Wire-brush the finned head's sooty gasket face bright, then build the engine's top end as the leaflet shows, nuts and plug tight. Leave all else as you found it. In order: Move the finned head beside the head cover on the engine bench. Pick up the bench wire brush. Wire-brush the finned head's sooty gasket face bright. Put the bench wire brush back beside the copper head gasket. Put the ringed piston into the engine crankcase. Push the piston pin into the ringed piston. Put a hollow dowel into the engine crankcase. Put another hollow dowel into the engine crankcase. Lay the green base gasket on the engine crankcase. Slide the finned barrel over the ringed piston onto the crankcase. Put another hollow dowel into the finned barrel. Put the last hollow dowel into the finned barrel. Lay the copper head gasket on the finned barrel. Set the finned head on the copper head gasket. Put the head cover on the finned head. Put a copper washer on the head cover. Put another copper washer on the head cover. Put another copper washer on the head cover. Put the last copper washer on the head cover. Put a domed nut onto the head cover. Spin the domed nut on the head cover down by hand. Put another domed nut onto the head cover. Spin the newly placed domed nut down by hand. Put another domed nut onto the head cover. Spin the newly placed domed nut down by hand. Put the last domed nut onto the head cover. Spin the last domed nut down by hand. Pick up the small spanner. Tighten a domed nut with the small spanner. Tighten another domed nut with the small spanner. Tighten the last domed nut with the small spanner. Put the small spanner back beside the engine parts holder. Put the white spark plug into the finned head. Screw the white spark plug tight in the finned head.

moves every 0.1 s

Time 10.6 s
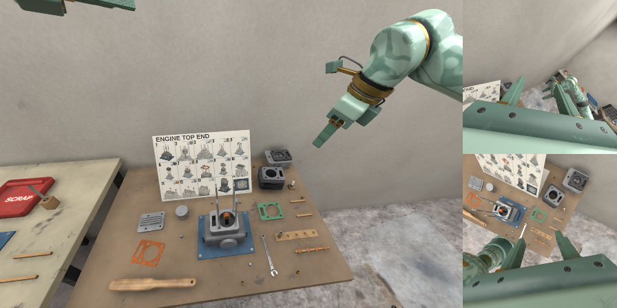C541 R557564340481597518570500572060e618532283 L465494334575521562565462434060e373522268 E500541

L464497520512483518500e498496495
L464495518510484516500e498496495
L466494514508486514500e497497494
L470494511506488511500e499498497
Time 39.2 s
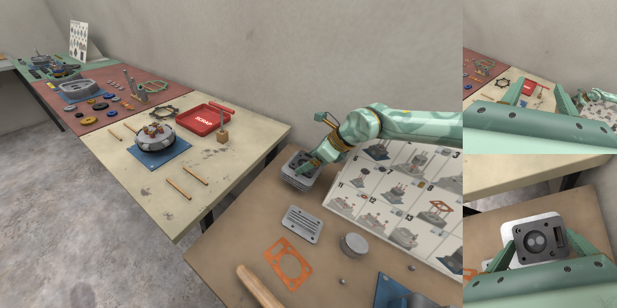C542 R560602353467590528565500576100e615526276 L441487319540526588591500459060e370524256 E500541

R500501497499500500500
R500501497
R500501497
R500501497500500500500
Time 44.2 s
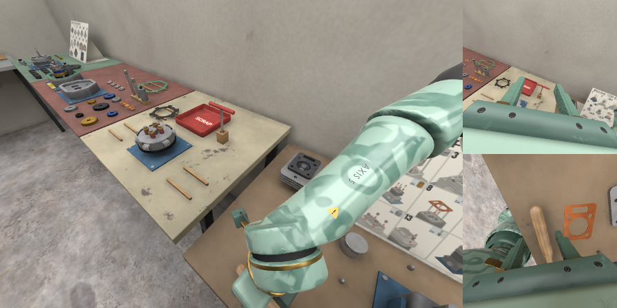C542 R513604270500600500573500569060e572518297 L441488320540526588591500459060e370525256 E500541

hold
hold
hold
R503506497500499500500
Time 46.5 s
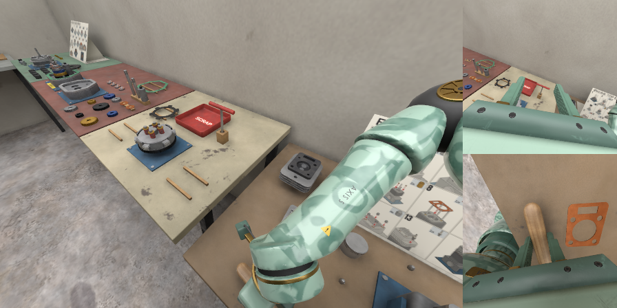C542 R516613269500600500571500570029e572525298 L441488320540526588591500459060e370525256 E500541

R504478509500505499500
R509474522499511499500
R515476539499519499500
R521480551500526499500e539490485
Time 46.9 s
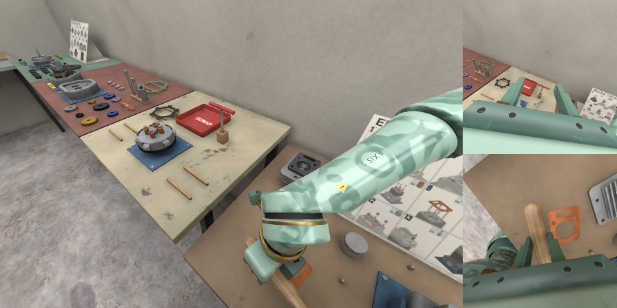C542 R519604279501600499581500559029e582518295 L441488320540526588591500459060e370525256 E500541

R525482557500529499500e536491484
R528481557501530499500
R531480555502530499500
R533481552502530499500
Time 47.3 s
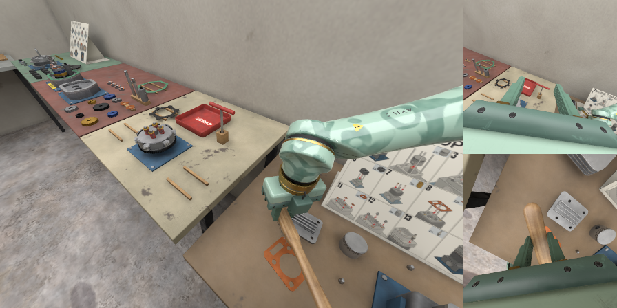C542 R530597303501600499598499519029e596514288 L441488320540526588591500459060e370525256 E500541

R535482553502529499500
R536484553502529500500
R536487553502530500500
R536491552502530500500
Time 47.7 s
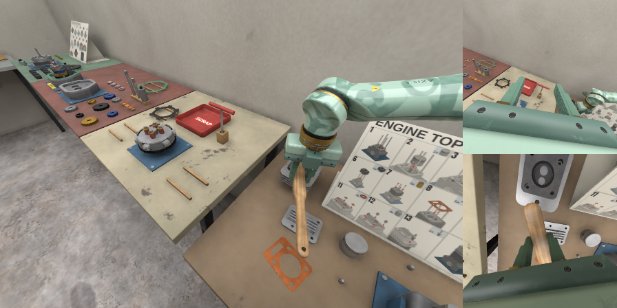C542 R545590326501600500597499476029e602514283 L441488320540526588591500459060e370525256 E500541

R531496547501527501500
R526499541501523501500
R520501532501518500500
R515501525500514500500
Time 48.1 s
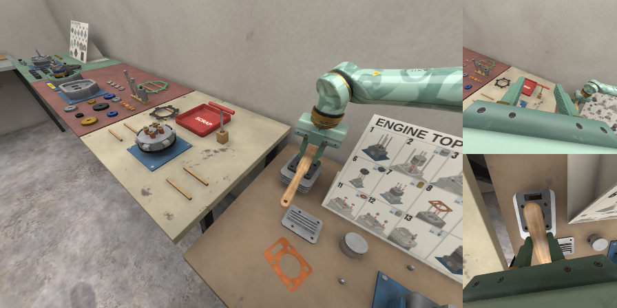C542 R556588344499600500583501445029e601516285 L441488320540526588591500459060e370525256 E500541

R510502517500510500500
R506502511500506499500
R504501506501504499500
R503501503500503500500
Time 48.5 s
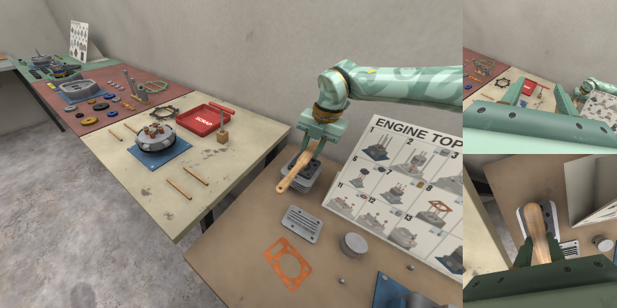C542 R559589351500600501576500435029e598518287 L441488320540526588591500459060e370525256 E500541

hold
hold
R500500498
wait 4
R501503500
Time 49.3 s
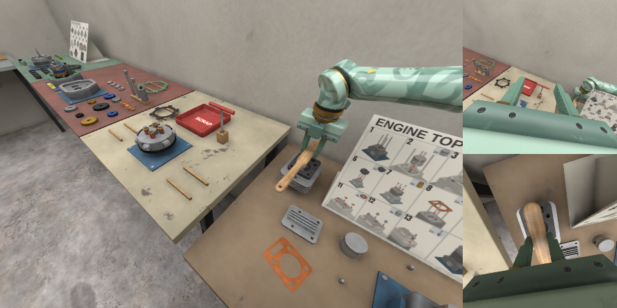C542 R559589351500600500576500435029e598518287 L441488320540526588591500459060e370525256 E500541

R504509503
R506514505
R507515506
R507514505
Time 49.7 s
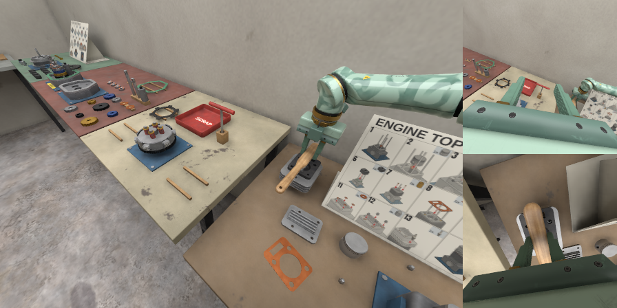C542 R561594354500600500576500435029e597521289 L441488320540526588591500459060e370525256 E500541

R508513505
R506512504
R503508501
R501507498
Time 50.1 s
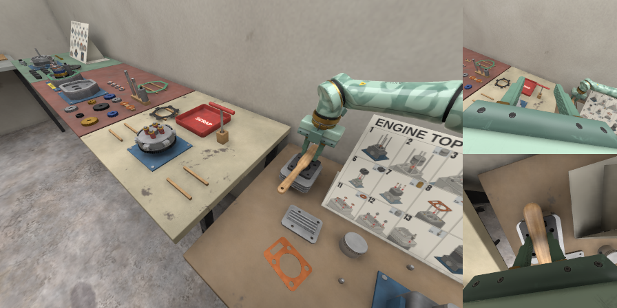C542 R564597357500600500576500435029e596524290 L441488320540526588591500459060e370525256 E500541

R501506498
R504505486500500499500
R510505464
R499504460
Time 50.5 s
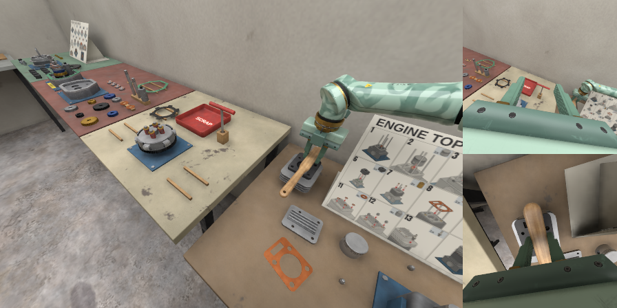C542 R565597351500600501576500435029e602522286 L441488320540526588591500459060e370525256 E500541

R473504478
R459503508499500500500
R466502534
R495502535
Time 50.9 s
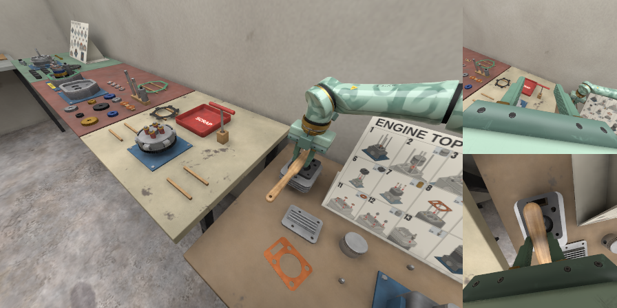C542 R554598352501600499576499435030e594523291 L441488320540526588591500459060e370525256 E500541

R528503515
R543503486
R536503461
R506503460
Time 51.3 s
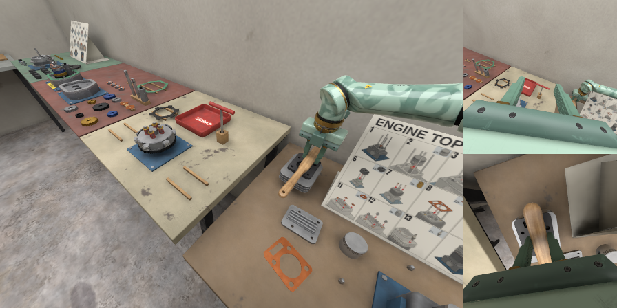C542 R565598351500600501576501435030e602523286 L441488320540526588591500459060e370525256 E500541

R472503479
R458503509
R467503535
R495503534
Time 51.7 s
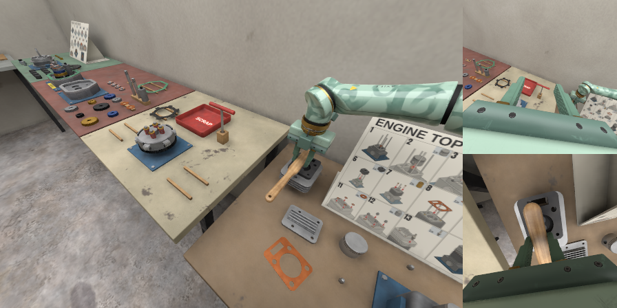C542 R554598353500600499576499435029e594524292 L441488320540526588591500459060e370525256 E500541

R529503515
R544503487
R536503461
R507503460
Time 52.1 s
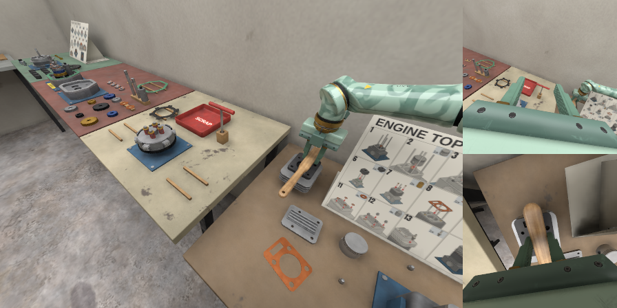C542 R565598351499600501576501435030e602523286 L441488320540526588591500459060e370525256 E500541

R472503479
R458503509
R467503535
R496503535
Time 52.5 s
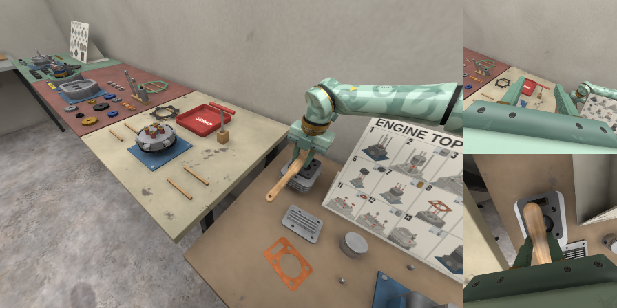C542 R554598353500600499576499435029e594524292 L441488320540526588591500459060e370525256 E500541

R529503515
R543503486
R535503461
R506503460
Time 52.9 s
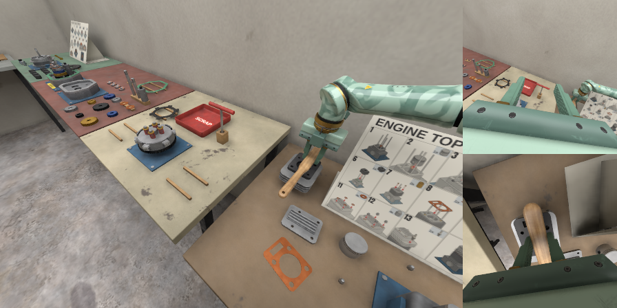C542 R564598353499600500576501435029e602524286 L441488320540526588591500459060e370525256 E500541

R473503480
R458503509
R467503535
R495503535
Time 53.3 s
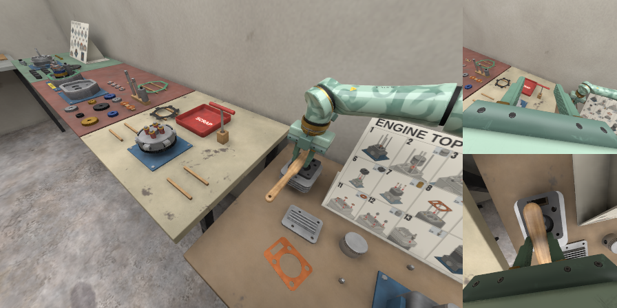C542 R554598353500600499576499435029e594524292 L441488320540526588591500459060e370525256 E500541

R529503515
R544503487
R535503461
R506503459
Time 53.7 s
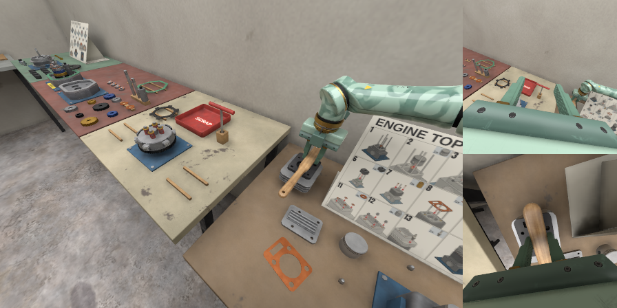C542 R564598353499600501576501435030e602524286 L441488320540526588591500459060e370525256 E500541

R472503479
R459503509
R467503535
R495503535
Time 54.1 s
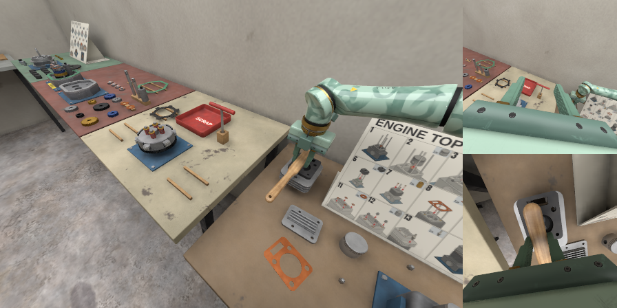C542 R555598350500600500576499435029e594525292 L441488320540526588591500459060e370525256 E500541

R529503515
R544503487
R536503461
R506503460
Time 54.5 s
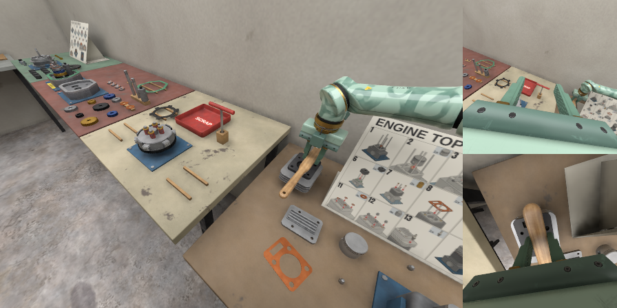C542 R565598350500600501576501435030e602525286 L441488320540526588591500459060e370525256 E500541

R472503480
R458503510
R466503535
R494503535
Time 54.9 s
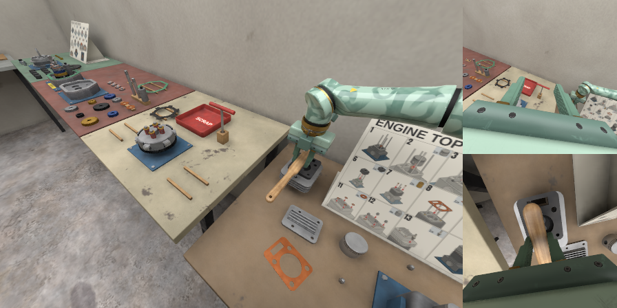C542 R554598352500600499576499435029e594525292 L441488320540526588591500459060e370525256 E500541

R528503515
R543503487
R536503462
R507503460
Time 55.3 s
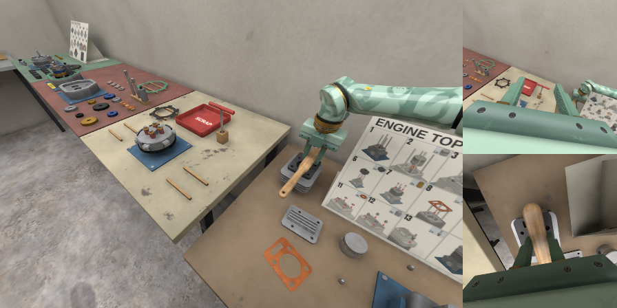C542 R565598350499600501576501435029e602525286 L441488320540526588591500459060e370525256 E500541

R472503480
R458503510
R466503535
R495503535
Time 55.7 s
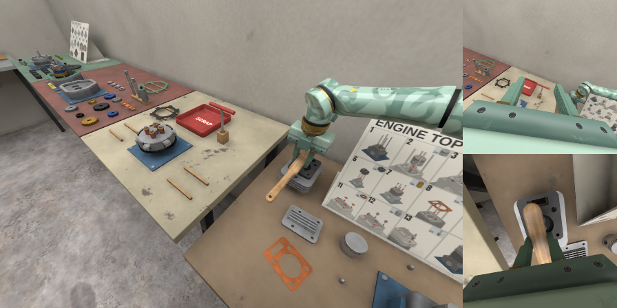C542 R554598352500600499576499435029e594525292 L441488320540526588591500459060e370525256 E500541

R529503515
R543503487
R535503461
R506502460
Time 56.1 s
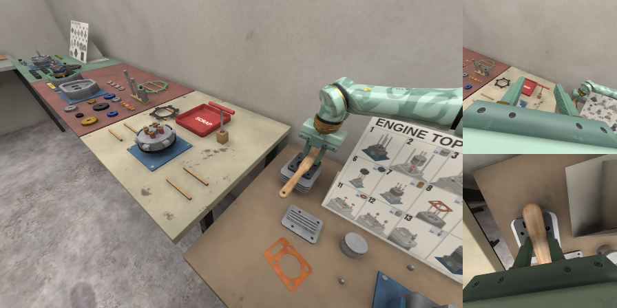C542 R565599350500600501576501435030e602525286 L441488320540526588591500459060e370525256 E500541

R472503479
R458503510
R466503535
R483502537
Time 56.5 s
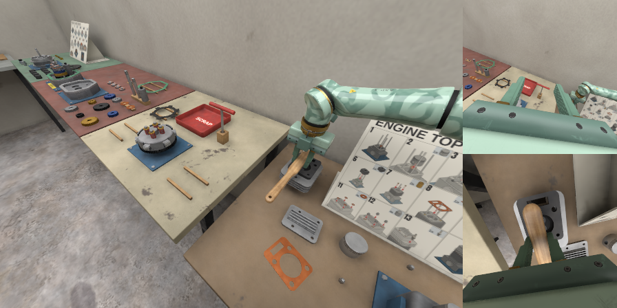C542 R554599353501600499576499435029e594526292 L441488320540526588591500459060e370525256 E500541

R494502520
hold
hold
hold
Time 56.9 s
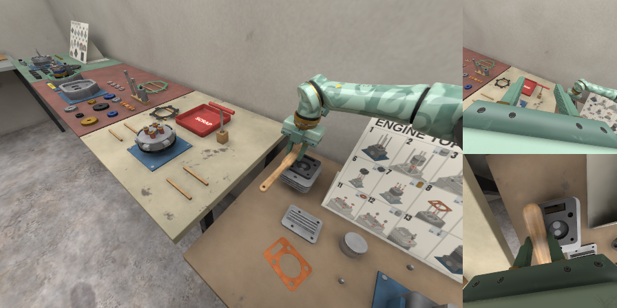C542 R552599358500600500576500435029e589527294 L441488320540526588591500459060e370525256 E500541

R513503497
R535503495
R546504482
R535504462
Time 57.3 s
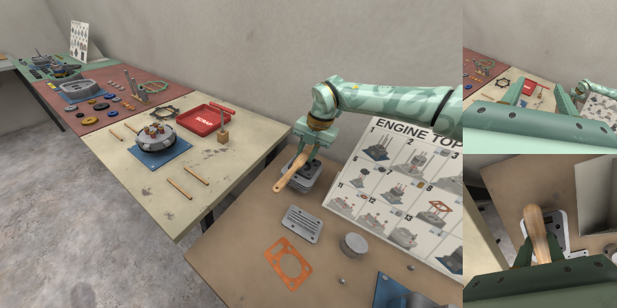C542 R562599355499600500576501435029e597527290 L441488320540526588591500459060e370525256 E500541

R506504461
R472504480
R459503509
R467503535
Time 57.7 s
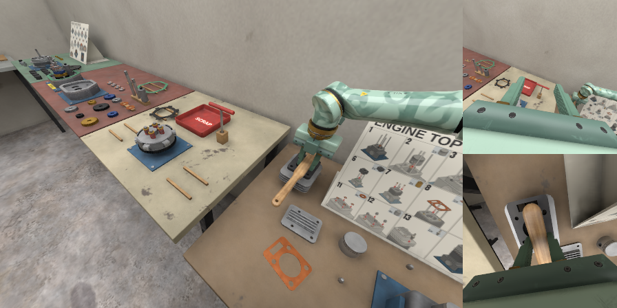C542 R558599347500600500576500435030e599526289 L441488320540526588591500459060e370525256 E500541

R495503535
R529503515
R543503487502501500500
R536503461
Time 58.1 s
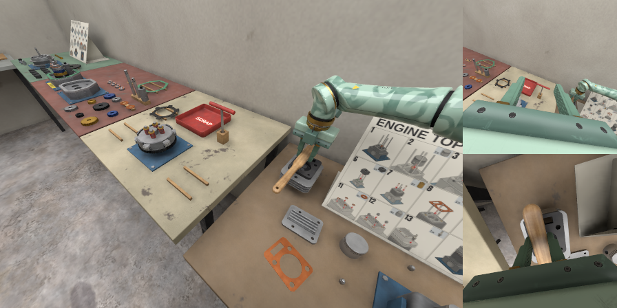C542 R560599357500600500576500435030e598527290 L441488320540526588591500459060e370525256 E500541

R506503460
R472503480
R458502510
R466502536
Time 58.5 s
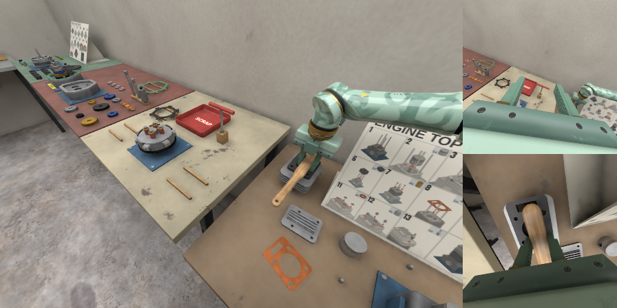C542 R556599348500600500576500434030e599526289 L441488320540526588591500459060e370525256 E500541

R495502535
R528502515
R543503486
R536503461
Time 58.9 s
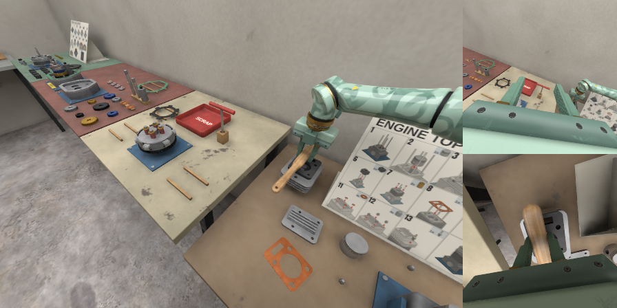C542 R560599357500600500575500434030e598527290 L441488320540526588591500459060e370525256 E500541

R506503460
R472503480
R458503510
R467503535
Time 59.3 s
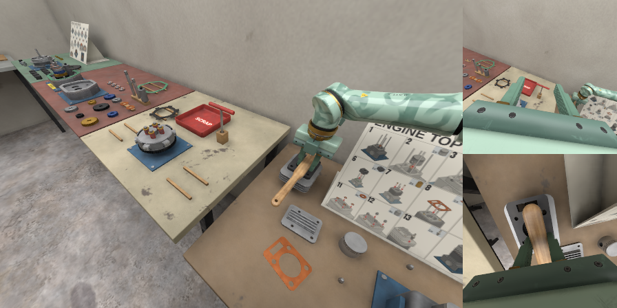C542 R556599349500600500575500434030e599527289 L441488320540526588591500459060e370525256 E500541

R495503535
R528503515
R543503487
R536503461
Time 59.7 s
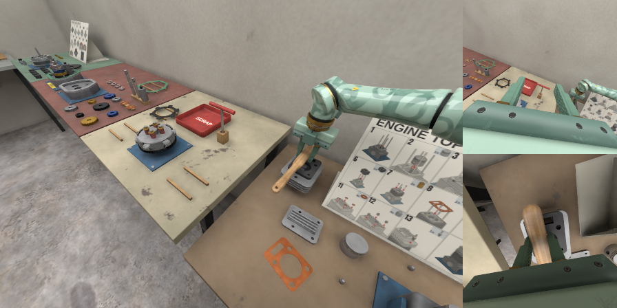C542 R562600355499600501575501434030e598528290 L441488320540526588591500459060e370525256 E500541

R506503460
R472502480
R458502510
R466502535
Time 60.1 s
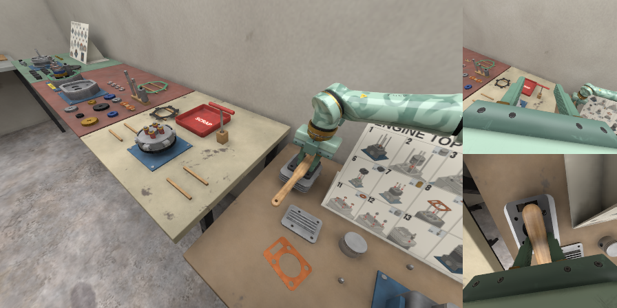C542 R556600349500600500575500434030e599527289 L441488320540526588591500459060e370525256 E500541

R496502535
R529502514
R544503487
R536503462
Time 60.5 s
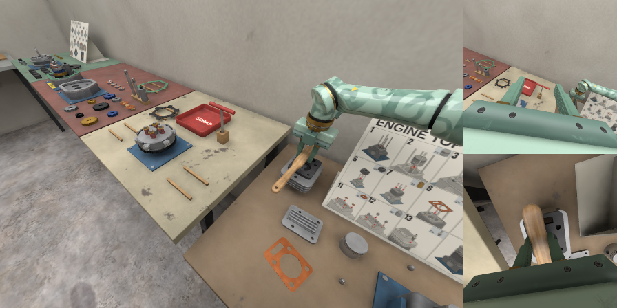C542 R560600357499600500575500434029e598528290 L441488320540526588591500459060e370525256 E500541

R506503460
R472503480
R459503510
R467503535
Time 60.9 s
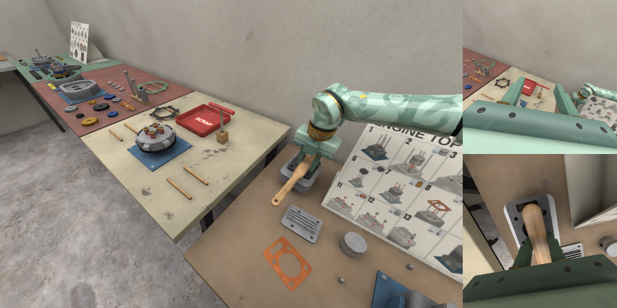C542 R556600349500600500575500434029e599527289 L441488320540526588591500459060e370525256 E500541

R495503535
R529503514
R544503487
R537503461
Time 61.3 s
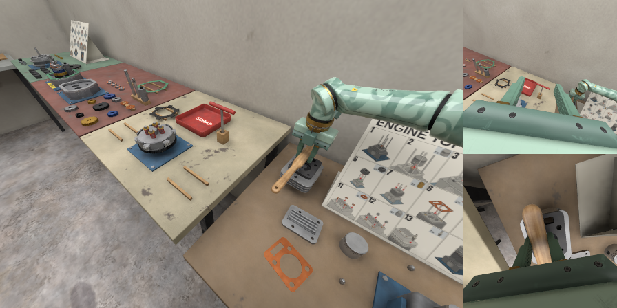C542 R562600355500600501575501434030e598529290 L441488320540526588591500459060e370525256 E500541

R507503460
R472503480
R458502509
R466502535
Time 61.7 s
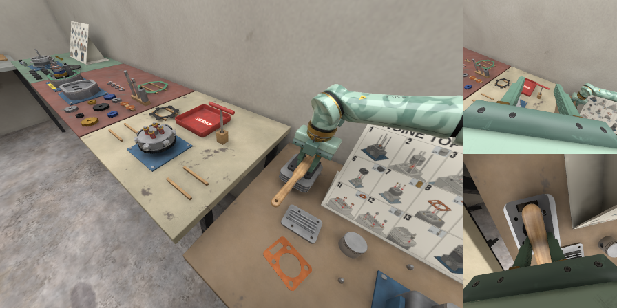C542 R556600349500600500575500434030e599528289 L441488320540526588591500459060e370525256 E500541

R495502535
R529502515
R544503486
R536503461
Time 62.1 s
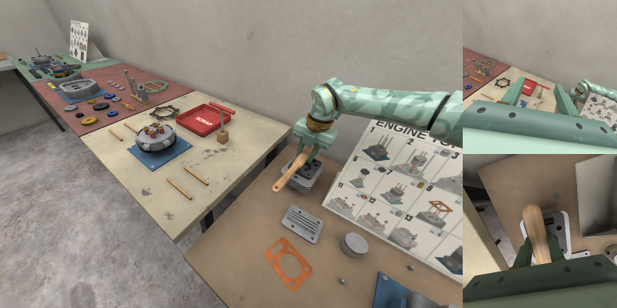C542 R562600355499600500575501434029e598529290 L441488320540526588591500459060e370525256 E500541

R506503460
R472503480
R459503510
R467503535
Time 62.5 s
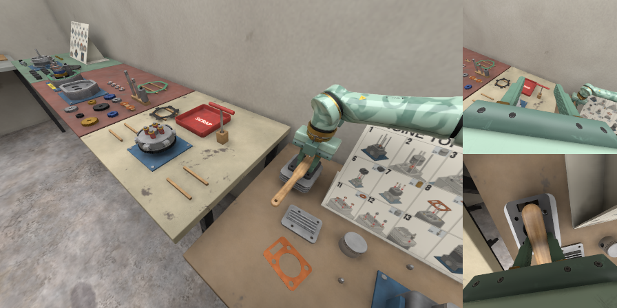C542 R556601349500600500575500434030e599528289 L441488320540526588591500459060e370525256 E500541

R496502535
R529503515
R544503487
R536503462
